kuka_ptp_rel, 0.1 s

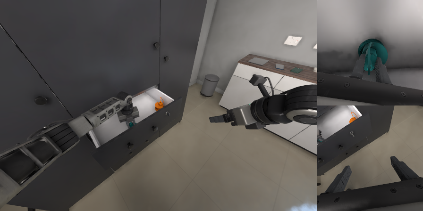R joints 107 73 -111 135 63 -54 -133, 424 -207 321, 56 26 -79, 42 -91 0, 94. L joints 49 23 -53 58 -130 84 55, 535 220 73, 0 0 -100, 50 -86 0, 24. Torso joints 444. Base. Head 6 42. Camera 123 8 624, 74 7 -67, 10 -100 0

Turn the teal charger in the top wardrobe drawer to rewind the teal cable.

R: PTP_REL {A1 -0.01, A2 0.03, A3 -0.01, A4 -0.03, A5 0.02, A6 0.04, A7 -0.05}
L: PTP_REL {A1 -0.72, A2 1.94, A3 -0.20, A4 1.97, A5 0.75, A6 -0.08, A7 -3.08}
L: GRIP(0.0)
